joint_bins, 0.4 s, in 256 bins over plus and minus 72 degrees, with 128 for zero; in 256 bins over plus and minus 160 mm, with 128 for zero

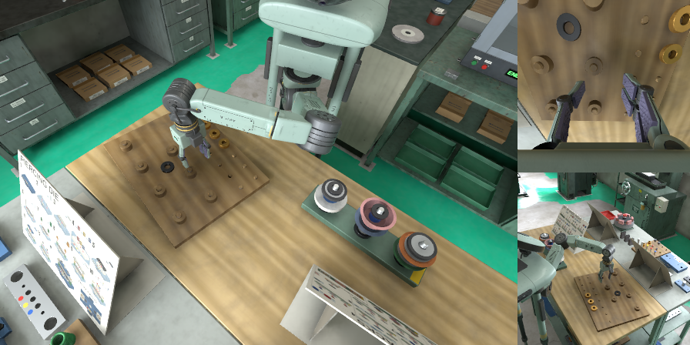R joints -28 114 76 105 62 97 35, 612 -223 117, -1 1 -100, -90 44 1, 62. Torso joints 582. Base. Camera 1059 138 835, -54 -17 -82, -37 93 5

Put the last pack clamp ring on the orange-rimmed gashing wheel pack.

154 126 140 109 134 126 128 131 128 128 128 128
